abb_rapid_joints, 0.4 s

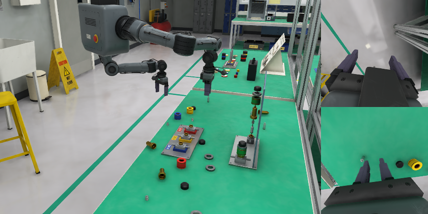R joints 46 82 -54 104 -84 -7 -12, 374 -499 878, 0 0 -100, -85 -53 0, 30. L joints 12 -6 -24 82 -6 -95 31, 461 41 704, 0 0 -100, 0 -100 0, 94. Torso joints 394. Base. Camera -854 -1607 1468, 57 72 -39, 78 -62 0
T_ROB_R: MoveAbsJ [45.5,82.2,-53.9,104.2,-83.5,-7.1,-12.0], vmax, fine, tool0;
T_ROB_R: g_MoveTo 30.2;
T_ROB_L: MoveAbsJ [11.6,-5.8,-23.9,81.9,-6.4,-94.9,31.0], vmax, fine, tool0;
T_ROB_L: g_MoveTo 94.0;
Set_torso [393.8];
Set_base [0.0,0.0,0.0];

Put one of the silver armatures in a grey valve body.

T_ROB_R: MoveAbsJ [58.6,78.4,-67.0,101.5,-83.4,-7.2,-10.4], vmax, fine, tool0;
T_ROB_L: MoveAbsJ [11.7,-5.8,-23.8,81.9,-6.4,-94.9,30.9], vmax, fine, tool0;
Set_base [-0.1,0.1,0.0];
